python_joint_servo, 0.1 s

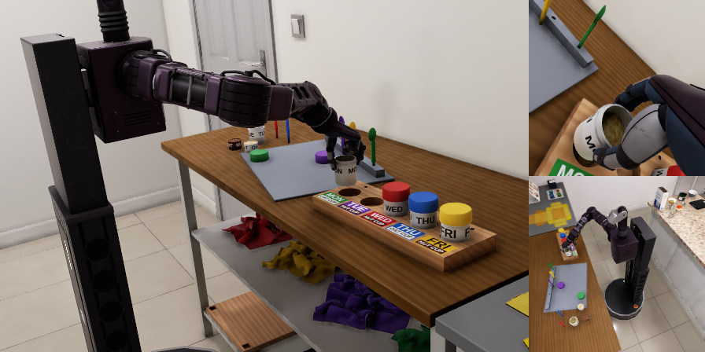R joints 74 80 -89 120 -133 54 -123, 462 -314 105, 2 -1 -100, 100 -6 3, 46, tips 12 9 104, 20 67 105, 5 68 105, -8 35 48, -18 35 43. Torso joints 699. Base. Camera -275 -1372 549, 42 84 -34, 88 -47 -9
arm.servo_j([1.289, 1.397, -1.552, 2.088, -2.317, 0.943, -2.139])
arm.gripper.move(0.046)
arm.move_thumb(0.012, 0.009, 0.104)
arm.move_index(0.020, 0.067, 0.105)
arm.move_middle(0.005, 0.068, 0.105)
arm.move_ring(-0.008, 0.035, 0.048)
arm.move_little(-0.018, 0.035, 0.043)
torso.move(0.699)
base.move(0.000, 0.000, 0.000)

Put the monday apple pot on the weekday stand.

arm.servo_j([1.265, 1.407, -1.561, 2.061, -2.343, 0.905, -2.141])
arm.gripper.move(0.031)
arm.move_thumb(0.014, 0.024, 0.102)
arm.move_index(0.019, 0.058, 0.104)
arm.move_middle(0.005, 0.060, 0.103)
